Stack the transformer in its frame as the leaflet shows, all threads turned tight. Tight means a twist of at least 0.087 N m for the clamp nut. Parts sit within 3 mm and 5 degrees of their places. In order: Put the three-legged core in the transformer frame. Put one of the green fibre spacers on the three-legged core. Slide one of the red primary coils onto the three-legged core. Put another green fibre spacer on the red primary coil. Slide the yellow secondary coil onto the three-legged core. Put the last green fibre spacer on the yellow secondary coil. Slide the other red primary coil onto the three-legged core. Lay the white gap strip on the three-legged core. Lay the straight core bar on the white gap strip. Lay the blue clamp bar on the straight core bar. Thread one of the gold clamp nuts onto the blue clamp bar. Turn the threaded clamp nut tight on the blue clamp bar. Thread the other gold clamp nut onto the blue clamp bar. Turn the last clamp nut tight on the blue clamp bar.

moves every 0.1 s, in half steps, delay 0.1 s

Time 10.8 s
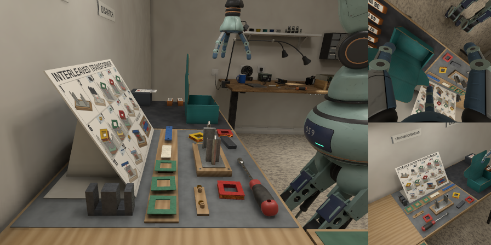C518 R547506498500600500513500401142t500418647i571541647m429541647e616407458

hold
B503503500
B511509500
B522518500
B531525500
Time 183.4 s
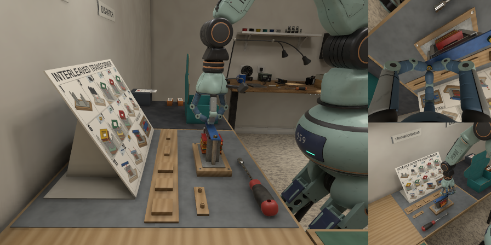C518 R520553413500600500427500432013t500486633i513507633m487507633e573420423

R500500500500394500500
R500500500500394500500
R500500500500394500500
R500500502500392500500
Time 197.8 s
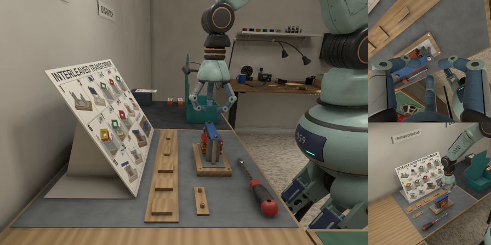C518 R522539413500600499587500549043t500470632i525515632m475514633e582414425

R548420516
R553434517
R552446517
R542460512
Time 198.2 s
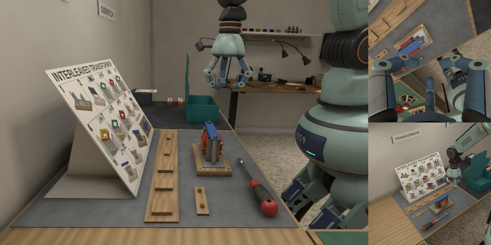C518 R533524417500600499587500549045t500470632i526515632m474515633e600406428

R531474510
R516488504
R504496501
hold
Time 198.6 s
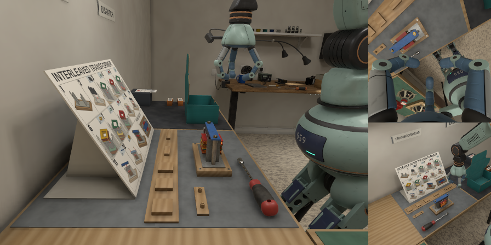C518 R537520418500600499587500549045t500470632i526515632m474515633e605404429

hold
hold
hold
hold
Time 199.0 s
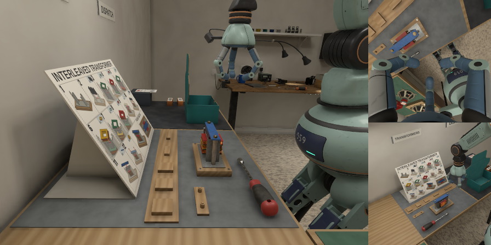C518 R537520418501600499587500549045t500470632i526515632m474515633e605405429

hold
hold
hold
hold
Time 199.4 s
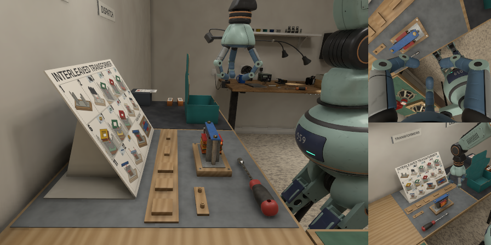C518 R537520418501600499587500549045t500470632i526515632m474515633e605405429

done
